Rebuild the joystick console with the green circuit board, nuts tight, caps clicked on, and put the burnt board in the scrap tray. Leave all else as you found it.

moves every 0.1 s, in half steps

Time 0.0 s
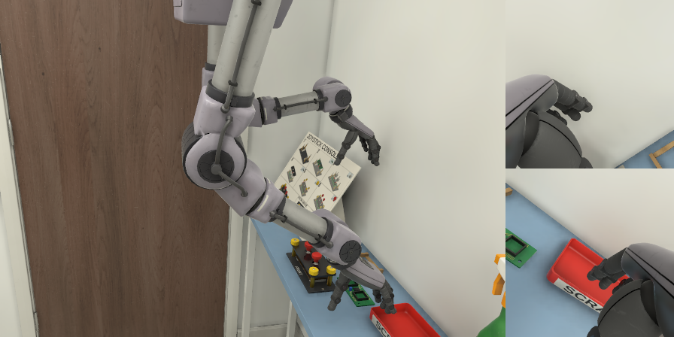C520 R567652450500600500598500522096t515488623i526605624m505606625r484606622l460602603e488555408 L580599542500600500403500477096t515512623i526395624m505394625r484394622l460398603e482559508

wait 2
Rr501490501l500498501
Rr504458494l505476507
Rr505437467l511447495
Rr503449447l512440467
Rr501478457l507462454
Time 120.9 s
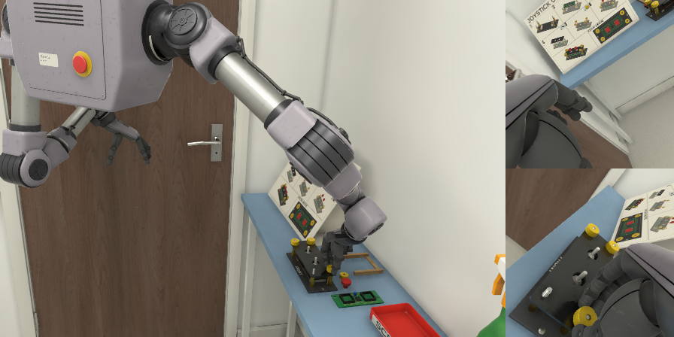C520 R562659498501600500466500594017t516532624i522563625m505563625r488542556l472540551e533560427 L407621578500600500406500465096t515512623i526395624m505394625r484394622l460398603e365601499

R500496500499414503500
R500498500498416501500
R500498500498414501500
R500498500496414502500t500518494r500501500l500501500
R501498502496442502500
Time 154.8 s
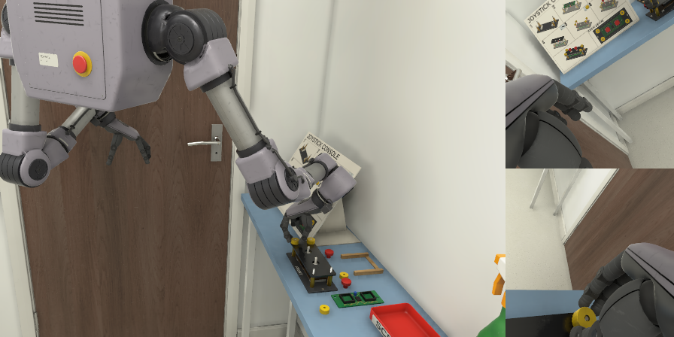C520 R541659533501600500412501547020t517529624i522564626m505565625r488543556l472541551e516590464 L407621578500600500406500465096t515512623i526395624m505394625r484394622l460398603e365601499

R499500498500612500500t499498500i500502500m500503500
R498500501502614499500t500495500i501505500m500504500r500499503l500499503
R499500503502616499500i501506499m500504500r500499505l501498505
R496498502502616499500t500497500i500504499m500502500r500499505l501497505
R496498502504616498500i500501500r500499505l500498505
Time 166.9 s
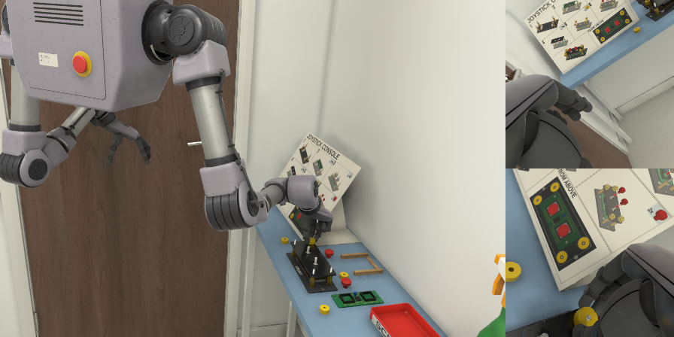C520 R553660536500600499550501586017t515532624i522563625m505564624r489540559l473539553e498596449 L407621577500600500406500465096t515512623i526395624m505394625r484394622l460398603e365601499

R502498499501400502500r500501498l500501498
R504498498501402502500
R504498498501400502500
R503498501502402504500r500501499l500501499
R503498501502406504500
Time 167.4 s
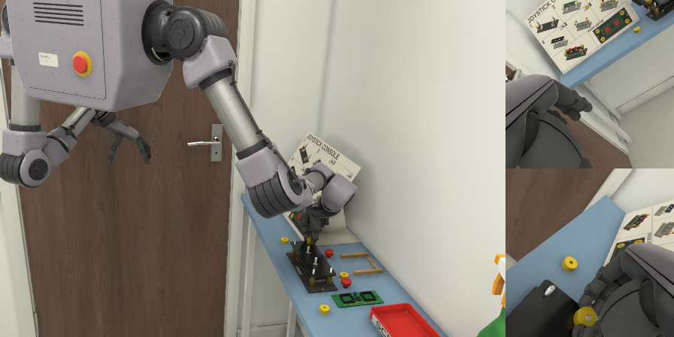C520 R553660536501600500461501592017t515532624i522563625m505564624r488542557l472540551e518588454 L407621577500600500406500465096t515512623i526395624m505394625r484394622l460398603e365601499

R503498501501410502500
R503498501499416503500
R503498501498420501500
R501498502498428501500
R501498502498454501500
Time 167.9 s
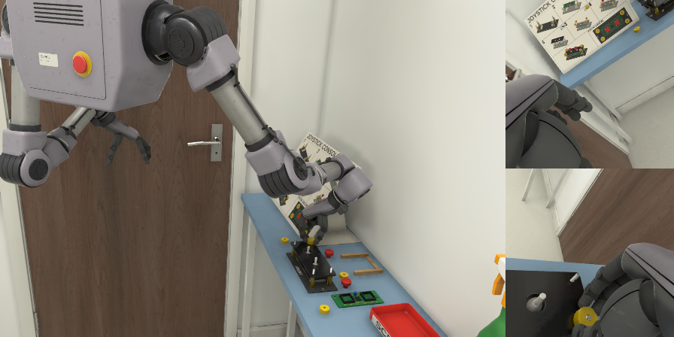C520 R554660536500600501408500539017t515532624i522563625m505564624r488542556l472540551e522587477 L407621578500600500406500465096t515512623i526395624m505394625r484394622l460398603e366601499

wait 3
R499498503
hold
hold
R498496505
hold
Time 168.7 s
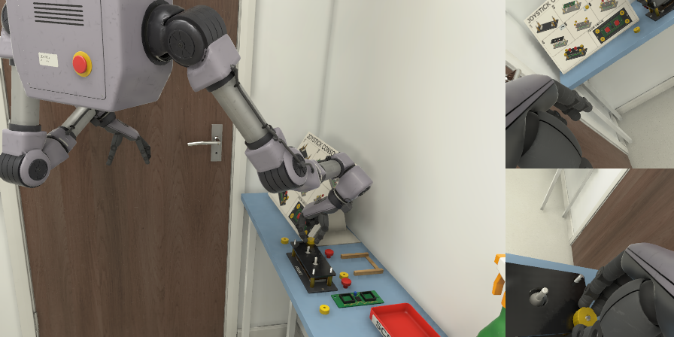C520 R554659536500600500405500532017t515532624i522563625m505564624r488542556l472540551e522587480 L407621577500600500406500465096t515512623i526395624m505394625r484394622l460398603e365601499

hold
hold
R501500502
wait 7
R499498503t500512497i500493498m500496499r500501500
R500496504t500503499i500498499m500499499r500501500
R500496504500502500500t500499500i500501500m500501500r500499500
R500498504500510500500r500499500
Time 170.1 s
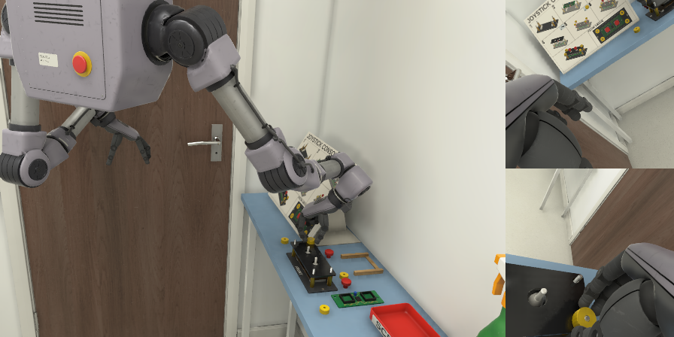C520 R553659536500600500406500534020t516529624i522564625m505565624r488542556l472540551e522587480 L407621577500600500406500465096t515512623i526395624m505394625r484394622l460398603e365601499

R499498503502546499500i500501500m500501500
R498500501502584499500t500500499i500501500m500502500
R498502496500602500500t500498499i500503500m500504500
R496502497501608502500m500502500
R496500500502610499500
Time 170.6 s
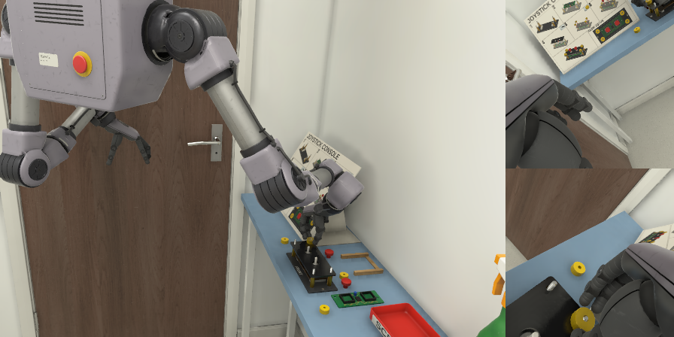C520 R553659536500600498462501592026t515527623i522568625m505568624r488542556l472540551e519588457 L407621578500600500406500465096t515512623i526395624m505394625r484394622l460398603e365601499

R496500500502610499500t500499501i500502500r500499502l500499502
R496500502504604498500t500499501m500500501r500499505l500499504
R499500503504604498500t500499501m500501501r500499505l501498505
R499500503501606497500t500499500r500499506l500498505
R498502501499606498500m500501500r500499505l500499504
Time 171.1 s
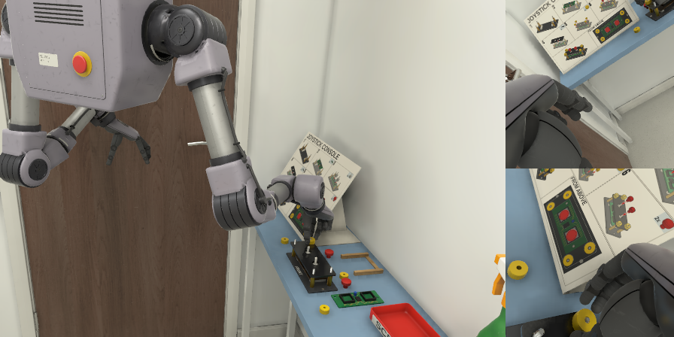C520 R553659537499600500557501582029t515525624i522569625m505569625r489540563l473538557e499595448 L407621577500600500406500465096t515512623i526395624m505394625r484394622l460398603e365601499

R499502503499608498500l500500503
R501500502498608496500t500499500r500500502l500500502
R501500502498608496500
R501500502498608496500
R501500502496608497500
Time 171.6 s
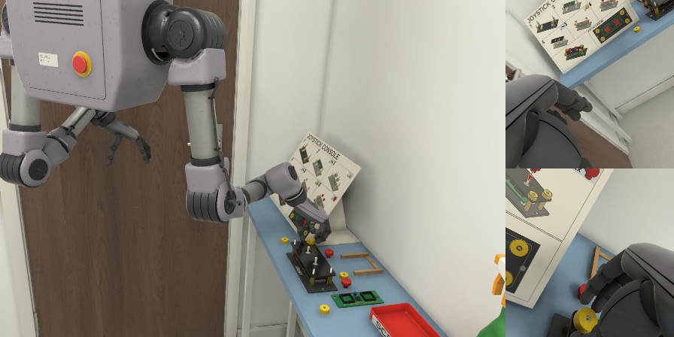C520 R553659537499600501600501495030t515524624i522569625m505569625r489540566l473538559e483602467 L407621578500600500406500465096t515512623i526395624m505394625r484394622l460398603e366601499

R502500504496606497500
R503500501497608499500
R502500499497604499500
R502498499496568500500
R500498500496526500500
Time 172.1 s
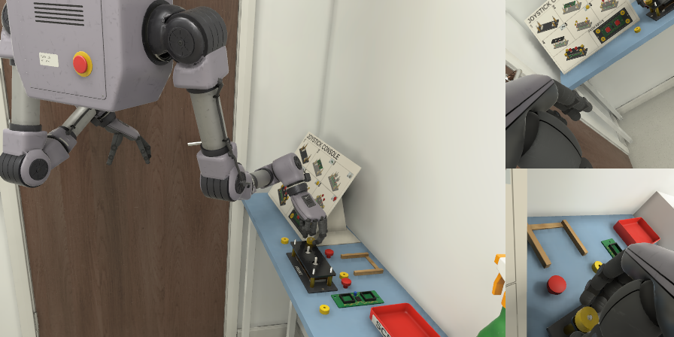C520 R554659538500600501566500425030t515524624i522569625m505569625r489540566l473538559e488599491 L407621578500600500406500465096t515512623i526395624m505394625r484394622l460398603e366601499

hold
R499500498
hold
hold
hold
R501502497
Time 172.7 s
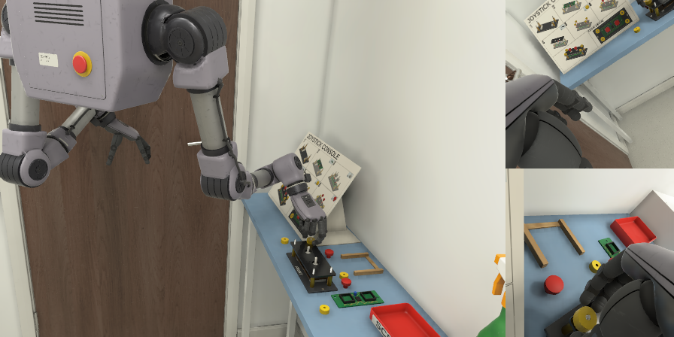C520 R553659537500600500566500425030t515524624i522569625m505569625r489540566l473538559e488599492 L407621578500600500406500465096t515512623i526395624m505394625r484394622l460398603e365601499

hold
R502500499
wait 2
Rt500502500i500497500m500497500
Rt500504500i499495500m500495500
R500500500502498499500t500504500i499495500
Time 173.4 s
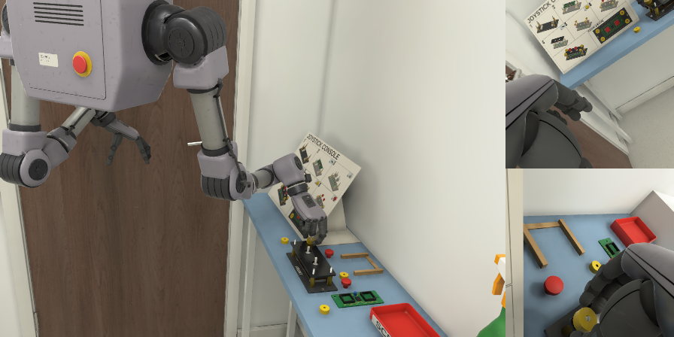C520 R554659537500600500566500425026t515526624i522567625m505567625r489540566l473538559e488599492 L407621578500600500406500465096t515512623i526395624m505394625r484394622l460398603e365601499

Rt500504500i499494500m500495500
R499500498500498500500t500503500i499494500m500501500
R498500501t500503500i500499500m500501500
R498502501501478502500i500497499m500497499
R498502501501440502500t500509498i499493498m500493498r500500498l500500498
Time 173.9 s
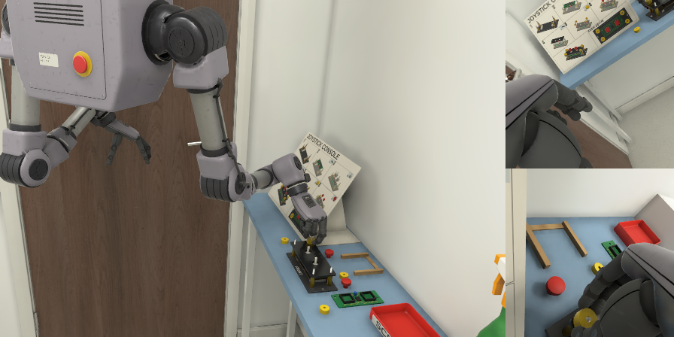C520 R554659537500600500572500430020t515530624i522563626m505566626r489540566l473538559e487600489 L407621578500600500406500465096t515512623i526395624m505394625r484394622l460398603e365601499

R497500499500412500500t501513496i499490497m500491497r500500497
R495500498500400500500t501515495m500492497l500500497
R496500497500394500500t501517494i499491497m500491497r500500497
R498500496502396499500i499490496m500491496r500500497l500500498
R498500496503396501500l500500498
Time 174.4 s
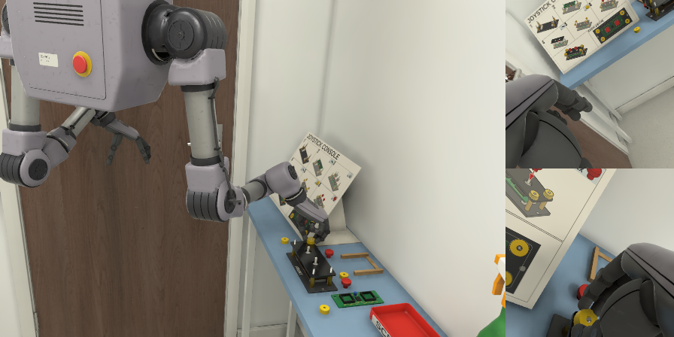C520 R553659537500600499599500514016t516532624i522561625m505564625r489540561l473538556e484602466 L407621578500600500406500465096t515512623i526395624m505394625r484394622l460398603e365601499

R500500496501394502500t500517494i499491497r500500497l500500498
R500500496502396499500
R500498496503394501500m500492497r500501497l500501498
R502498495501396502500
R504500495501402502500
